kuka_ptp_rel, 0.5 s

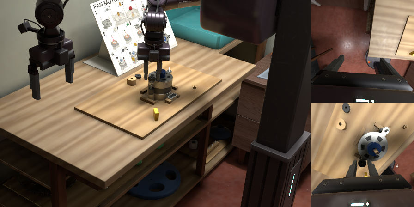R joints 35 30 -55 81 -80 -45 173, 438 -148 110, 0 0 -100, -78 -63 0, 31. L joints -38 127 8 115 -46 12 136, 401 369 294, 0 0 -100, 0 -100 0, 110. Torso joints 893. Base. Camera -479 1218 953, 47 -72 -50, -82 -57 6

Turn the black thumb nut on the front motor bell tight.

R: PTP_REL {A1 4.11, A2 1.55, A3 -6.83, A4 0.55, A5 2.22, A6 4.17, A7 -35.81}
